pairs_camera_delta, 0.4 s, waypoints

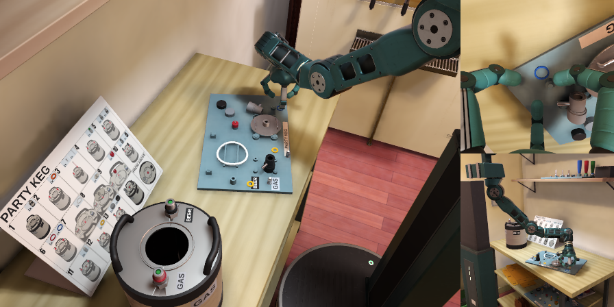R 171 -179 1348, -1 68 73, -88 34 -33, 46, tips 0 -32 136, 27 16 137, -27 16 137. Base. Camera 1705, 0 -68 -73

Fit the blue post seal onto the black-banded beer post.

position x=+1 y=+20 z=+20 rotation rx=+0.6 ry=+3.0 rz=+2.3 grip=-1 thumb thumb_x=+0 thumb_y=+0 thumb_z=+0 index index_x=+0 index_y=+0 index_z=+0 middle middle_x=+0 middle_y=+0 middle_z=+0 | base forward=+0 left=+0 turn_left=+0.0
